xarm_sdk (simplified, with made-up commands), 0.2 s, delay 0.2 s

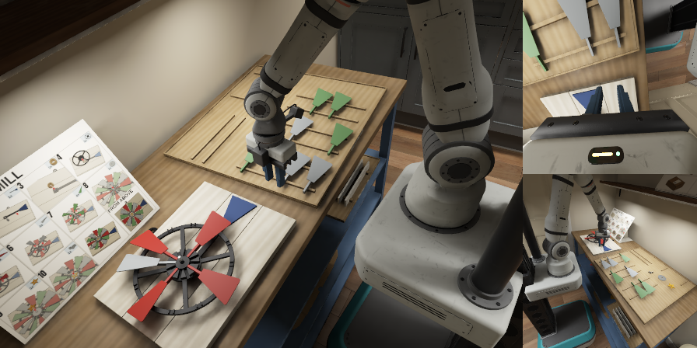R 394 157 115, 0 2 -100, -100 7 0, 26. Base. Camera -30 615 744, 51 -50 -70, -78 -61 -13
arm.set_servo_cartesian([394.0, 157.1, 114.9, -179.9, 1.0, -93.9])
arm.set_gripper_position(200)
base.move(0.0, 0.0, 0.0)

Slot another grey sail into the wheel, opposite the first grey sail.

arm.set_servo_cartesian([368.7, 77.1, 85.7, -180.0, 0.3, -82.3])
